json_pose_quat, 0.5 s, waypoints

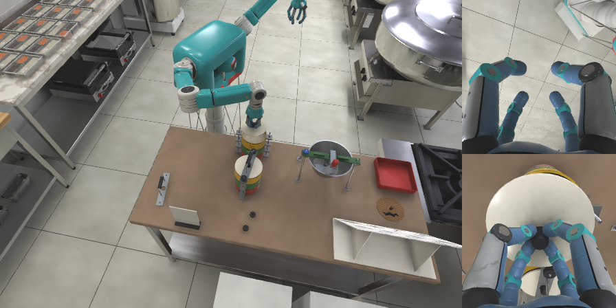R 484 -267 239, 0 0 -100, 94 -34 0, 14, tips 0 -13 123, 15 0 122, 0 14 122, -12 0 123. L 327 368 448, 0 0 -100, 1 -100 0, 42, tips 0 28 123, 28 0 123, 0 -28 123, -28 0 123. Base. Camera 916 -1037 1201, -35 47 -81, 80 60 0
{"right": {"position": [0.484, -0.267, 0.239], "rotation": [0.001, 0.817, 0.576, -0.002], "gripper": 0.014, "thumb": [0.000, -0.013, 0.123], "index": [0.015, 0.000, 0.122], "middle": [0.000, 0.014, 0.122], "ring": [-0.012, 0.000, 0.123]}, "left": {"position": [0.327, 0.368, 0.448], "rotation": [0.000, 1.000, 0.003, 0.000], "gripper": 0.042, "thumb": [0.000, 0.028, 0.123], "index": [0.028, 0.000, 0.123], "middle": [0.000, -0.028, 0.123], "ring": [-0.028, 0.000, 0.123]}, "base": [0.000, 0.000, 0.000]}

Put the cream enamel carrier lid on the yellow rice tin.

{"right": {"position": [0.492, -0.264, 0.234], "rotation": [0.002, 0.817, 0.576, 0.001], "gripper": 0.001, "thumb": [0.000, 0.003, 0.114], "index": [-0.008, 0.000, 0.108], "middle": [0.000, -0.008, 0.109], "ring": [0.011, 0.000, 0.107]}, "left": {"position": [0.327, 0.367, 0.448], "thumb": [0.000, 0.027, 0.123], "index": [0.027, 0.000, 0.123], "middle": [0.000, -0.027, 0.123], "ring": [-0.027, 0.000, 0.123]}}
